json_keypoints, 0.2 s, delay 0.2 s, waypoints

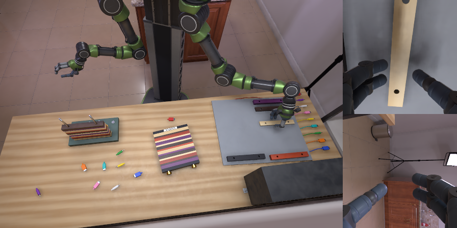R 359 -551 968, 62 -74 -26, 17 -20 97, 34, tips 0 -26 146, 12 25 146, -12 25 146. L 232 812 903, 0 0 -100, 93 37 0, 34, tips 0 26 146, 12 -25 146, -12 -25 146. Base. Camera 899 387 1923, -45 -15 -88, -32 95 0
{"right": {"points": [284.3, -462.0, 999.5, 354.5, -545.3, 942.2, 363.7, -556.0, 994.7], "thumb": [0.0, -26.5, 145.8], "index": [11.5, 24.9, 146.5], "middle": [-11.5, 24.9, 146.5]}, "left": {"points": [231.6, 811.8, 1022.5, 257.1, 822.0, 902.6, 206.9, 801.8, 902.5], "thumb": [0.0, 26.3, 145.8], "index": [11.5, -24.7, 146.2], "middle": [-11.5, -25.1, 146.1]}, "base": [0.0, 0.0, 0.000]}

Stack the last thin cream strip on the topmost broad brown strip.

{"right": {"points": [284.5, -463.1, 998.8, 354.7, -546.4, 941.7, 363.8, -557.0, 993.9], "thumb": [0.0, -26.1, 144.9], "index": [11.5, 24.5, 145.9], "middle": [-11.5, 24.5, 145.9]}, "left": {"points": [231.9, 812.4, 1003.7, 256.7, 822.3, 883.7, 206.6, 802.1, 883.8], "thumb": [0.0, 26.2, 145.9], "index": [11.5, -23.8, 146.6], "middle": [-11.5, -24.6, 145.7]}, "base": [-0.2, 0.3, 0.000]}
